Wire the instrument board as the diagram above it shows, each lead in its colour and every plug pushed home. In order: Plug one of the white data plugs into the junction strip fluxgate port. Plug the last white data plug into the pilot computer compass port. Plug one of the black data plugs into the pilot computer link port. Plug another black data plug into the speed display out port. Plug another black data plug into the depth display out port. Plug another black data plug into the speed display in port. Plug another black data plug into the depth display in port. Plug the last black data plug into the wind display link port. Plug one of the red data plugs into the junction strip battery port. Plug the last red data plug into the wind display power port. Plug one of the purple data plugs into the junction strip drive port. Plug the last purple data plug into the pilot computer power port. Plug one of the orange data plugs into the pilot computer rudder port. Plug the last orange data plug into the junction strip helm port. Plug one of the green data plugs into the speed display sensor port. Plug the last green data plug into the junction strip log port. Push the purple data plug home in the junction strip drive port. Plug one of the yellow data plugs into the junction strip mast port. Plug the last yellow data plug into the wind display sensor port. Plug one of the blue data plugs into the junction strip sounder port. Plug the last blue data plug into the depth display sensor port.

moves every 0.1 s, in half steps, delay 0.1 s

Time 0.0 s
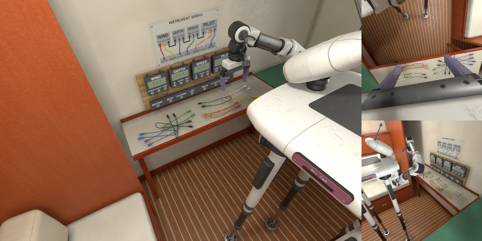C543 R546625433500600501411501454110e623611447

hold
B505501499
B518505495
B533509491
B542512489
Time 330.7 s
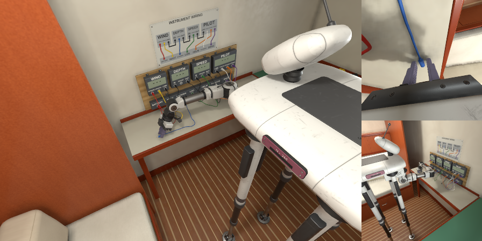C543 R440724455455587478543500410025e554670489

hold
R500502500500500500475
hold
hold
hold
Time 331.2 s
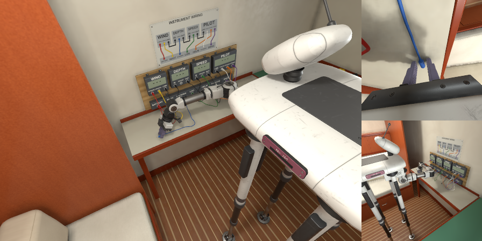C543 R440724455455587479543500410025e554670489

hold
hold
hold
hold
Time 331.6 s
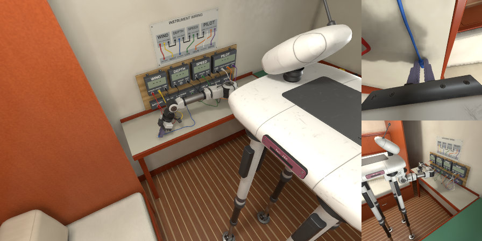C543 R440724455455587479543500410011e554670489

R498480499
R500456500
R504434506500504500500
R509428513500510500500
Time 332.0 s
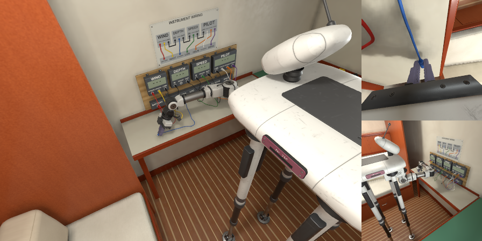C543 R440718455455587479543500410011e554668489

R523426535500526500500e535450505
R538430555500542500500e555440506
R547432569500550500500e563440503
R552436573500554500500e564446499
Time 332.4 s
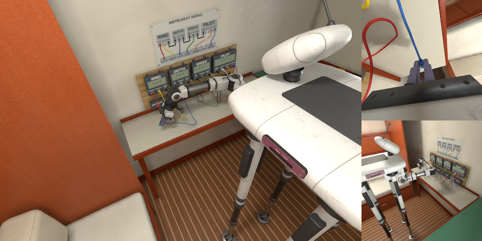C543 R446703463451587489521500402011e561658490

R554440574500554500500e564444495
R555440575500552500500e560444491
R557440576500552500500e552448487
R559442576500552500500e552450484
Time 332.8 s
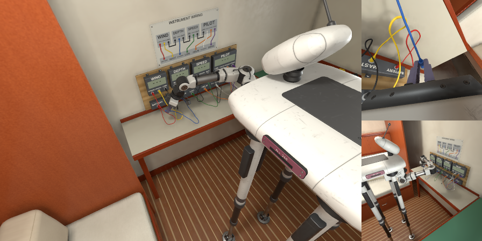C543 R456692477450586506487500401011e575647489

R559444576500552500500
R559446576501552498500
R560454579501554498500e532476488
R562466584500556500500e525494494
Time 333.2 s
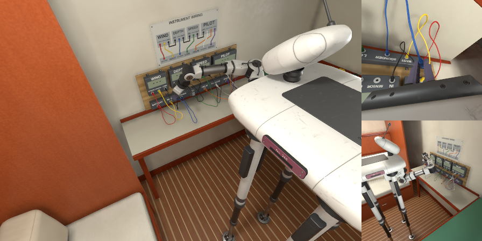C543 R469680493456586525451500413011e585637486

R562490589500558500500
R559510592501558498500
R544522589501550498500
R526524585500538500500e490502502
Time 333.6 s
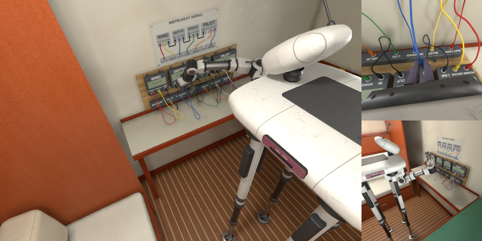C543 R483677514472587541417500445011e589636484

R504518571500522500500e480504504
R490508550
R490502526
R496500509502500501500
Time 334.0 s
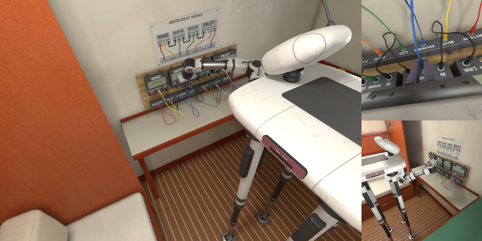C543 R484680527478587545410500457011e586637485

hold
hold
hold
hold
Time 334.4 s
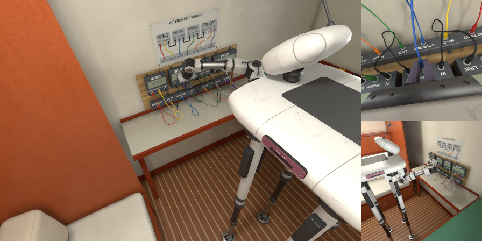C543 R484680528478586545410500457011e585637486

R491500509
R486500520
R484502524
R490502522
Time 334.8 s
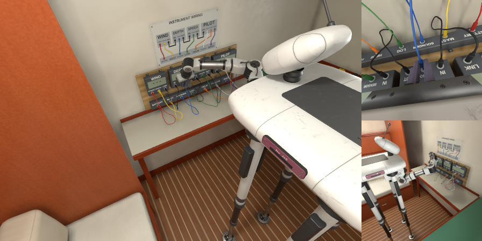C543 R482680531478587545410500457011e584638486

R491500520
R491502520502500501500
R490504522
R488506525e488500501
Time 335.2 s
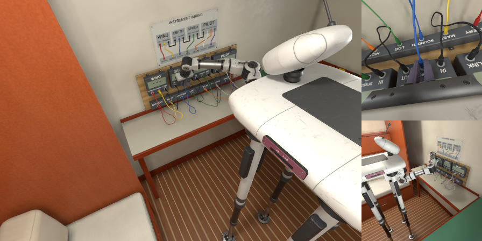C543 R481680533479587545410500457011e581639487

R490506522
hold
hold
hold
R492504516
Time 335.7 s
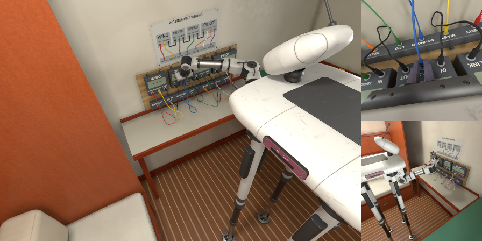C543 R480680534480588543410500457011e579639487

R495502511
R497502505
R499500502505500503513
hold
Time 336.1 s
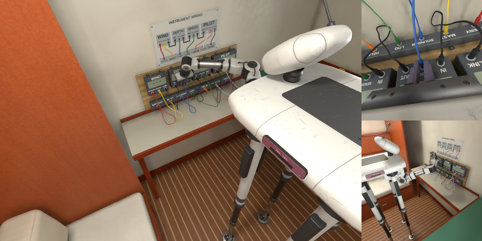C543 R480680534479587545410500457011e580638487

hold
R499500502
hold
hold
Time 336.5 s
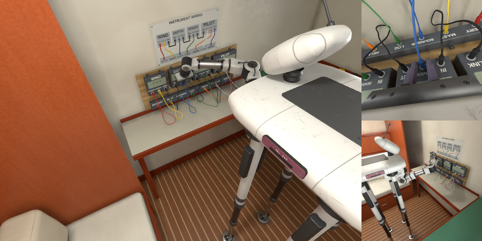C543 R480680534479586545410500457024e580638487

R502496496
R507480486
R517462473
R538458456
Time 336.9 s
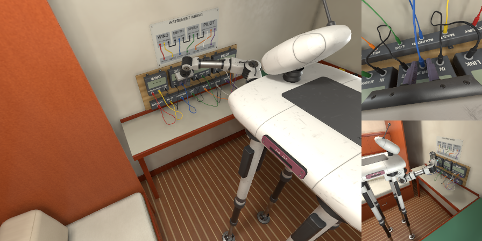C543 R481677532478586546410500457024e581638486

R558466443e562498490
R575476436e577508487
R582486433497500501500e585506480
R587492433e589500471
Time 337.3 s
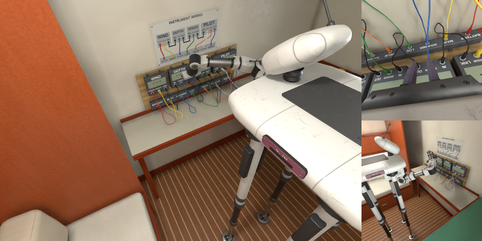C543 R494671520478586546410500457024e593636484

R590492436498500499503e589500467
R596494446e591506461
R601498459498500499506e596516455
R607502475e600526448
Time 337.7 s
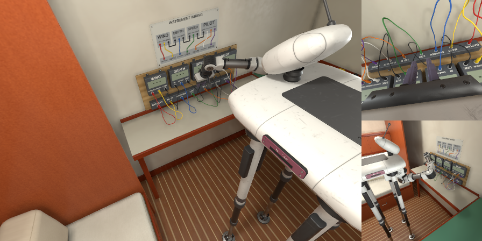C543 R514669507478586546410500457025e613637477

R611504490498500499504e596532441
R610504505e590542441
R610508516500500500503e581544436
R609510522e575548434
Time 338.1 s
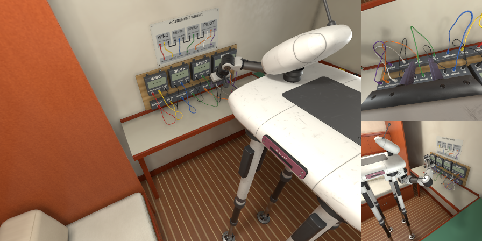C543 R537670506478586546410500457038e633643464

R609508522500500500504e567548432
R609508522e558548432
R608510524498500499504e552542432
R606510523
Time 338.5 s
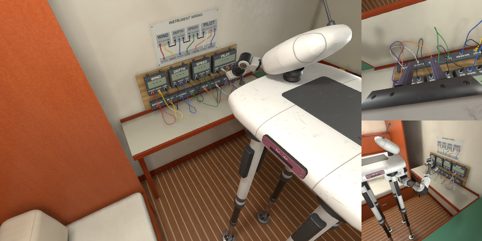C543 R560672511478586546410500457046e648654450

R607508522500500500504
R607508522e531538439
R609508522501502498504e523528447
R609508522499502497500e520524452
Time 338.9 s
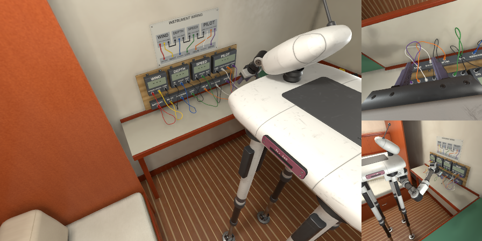C543 R583674515478586545410500456054e656663436

R606508523498500499504e515522458
R606510523e512524461
R603508522e511520468
R585508518e507512475
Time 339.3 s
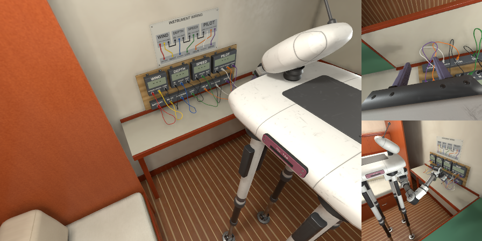C543 R605675520478587545410499456057e659668427

R562508514
R534500507
R513502501501500498503
R500500500
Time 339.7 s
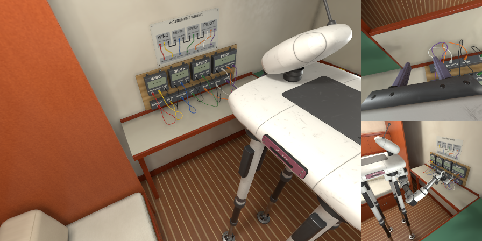C543 R617676522478587545410500456057e660670424

hold
hold
hold
hold
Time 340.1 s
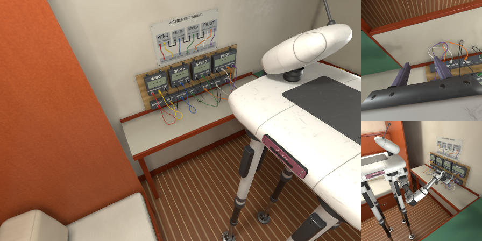C543 R617676522478587545410500456060e660670423

hold
hold
hold
hold
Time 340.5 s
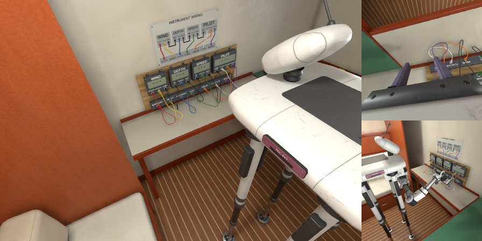C543 R616676522479587545410500456060e660670423

hold
hold
hold
hold
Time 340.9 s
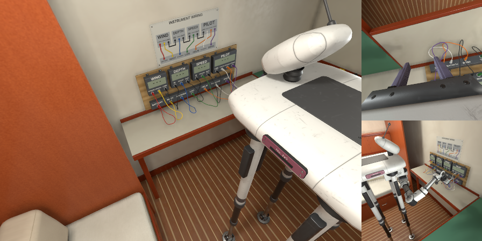C543 R616676522479587545410500456060e660670423

done
